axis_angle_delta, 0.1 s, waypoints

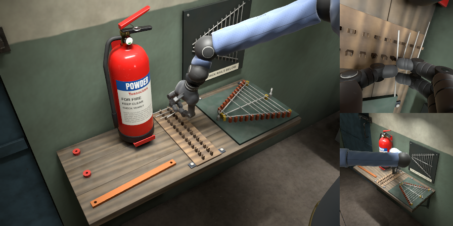R 688 -666 63, 36 -17 -92, 84 -37 40, 0, tips 0 -9 158, 15 9 160, -15 9 160. Base. Camera 289 333 925, 31 -71 -63, -92 -39 -2

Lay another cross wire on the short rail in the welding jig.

position: -4.6 -2.9 1.4; rotation: 0.14 0.28 0.95 17.8; thumb: 0.0 0.3 -0.2; index: 0.0 -0.2 -0.1; middle: 0.0 -0.2 -0.1
base: 0.0 0.0 0.1
